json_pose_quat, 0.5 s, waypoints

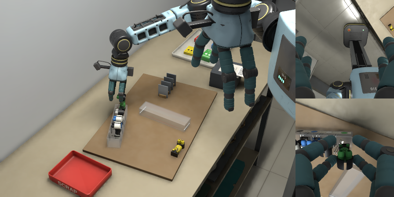R 489 -486 108, 13 7 -99, -39 -91 -11, 23, tips 19 -20 131, 19 19 131, -19 20 131, -19 -20 131. L 463 196 634, 0 0 -100, 0 -100 0, 112, tips 19 66 131, 19 -66 131, -19 -66 131, -19 66 131. Base. Camera 766 705 1040, -25 -75 -61, -95 32 0
{"right": {"position": [0.489, -0.486, 0.108], "rotation": [0.046, -0.977, 0.202, -0.057], "gripper": 0.023, "thumb": [0.019, -0.020, 0.131], "index": [0.019, 0.019, 0.131], "middle": [-0.019, 0.020, 0.131], "ring": [-0.019, -0.020, 0.131]}, "left": {"position": [0.463, 0.196, 0.634], "rotation": [0.000, -1.000, 0.000, 0.000], "gripper": 0.112, "thumb": [0.019, 0.066, 0.131], "index": [0.019, -0.066, 0.131], "middle": [-0.019, -0.066, 0.131], "ring": [-0.019, 0.066, 0.131]}, "base": [0.000, 0.000, 0.000]}

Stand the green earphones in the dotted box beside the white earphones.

{"right": {"position": [0.489, -0.486, 0.072], "rotation": [0.046, -0.977, 0.202, -0.054], "middle": [-0.019, 0.014, 0.130], "ring": [-0.019, -0.014, 0.130]}}
